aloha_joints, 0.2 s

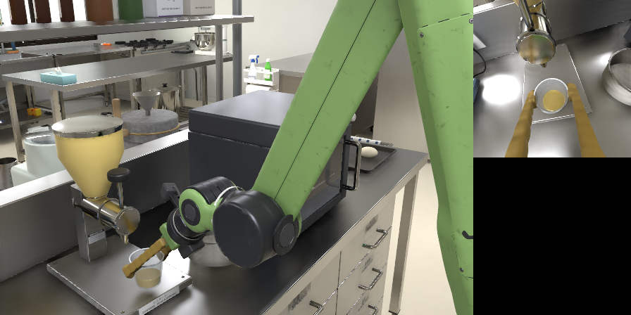R joints 52 18 154 2 44 -2, 445 -496 84, 46 -54 -70, -77 -64 0, 64. Torso joints 180. Camera 389 304 577, -14 -93 -33, -99 15 0
[0.901, 0.312, 2.687, 0.040, 0.773, -0.035, 0.67, 0.180]

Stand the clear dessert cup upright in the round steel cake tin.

[0.952, 0.262, 2.654, 0.076, 0.775, -0.088, 0.65, 0.180]
